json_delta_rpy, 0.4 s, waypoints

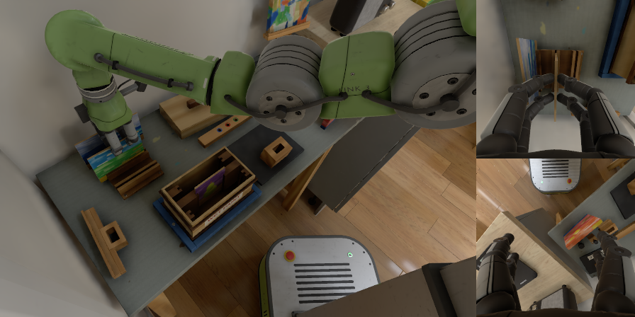R 389 -5 242, 0 0 -100, 0 100 0, 126, tips 18 -74 147, 18 74 147, -18 74 147, -18 -74 147. L 229 658 108, 0 0 -100, -77 -64 0, 1, tips 18 9 147, 18 -9 147, -18 -9 147, -18 10 146. Base. Camera -157 474 649, 54 -11 -83, -4 -99 11

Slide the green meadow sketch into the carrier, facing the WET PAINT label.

{"right": {"position": {"x": -0.1, "y": 0.3, "z": 0.0}, "rotation": {"roll": 0.1, "pitch": -0.1, "yaw": 0.0}}, "left": {"position": {"x": 0.9, "y": 0.1, "z": 21.9}, "grip": 0.00, "thumb": {"thumb_x": 0.0, "thumb_y": -12.7, "thumb_z": -6.1}, "index": {"index_x": 0.0, "index_y": 18.6, "index_z": -8.6}, "middle": {"middle_x": 0.0, "middle_y": 17.7, "middle_z": -8.4}, "ring": {"ring_x": 0.0, "ring_y": -17.4, "ring_z": -8.3}}, "base": {"forward": 0.0, "left": -0.1, "turn_left": 0.0}}
